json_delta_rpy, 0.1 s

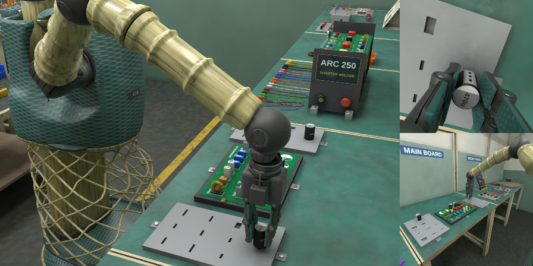R 876 -459 44, 0 0 -100, 99 14 0, 27. Base. Camera 1155 -1192 639, -45 78 -43, 87 50 0

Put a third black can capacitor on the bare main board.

{"arm": {"position": {"x": -1.2, "y": 7.2, "z": 17.6}, "rotation": {"roll": 0.0, "pitch": 0.0, "yaw": 4.4}, "grip": 0.00}}
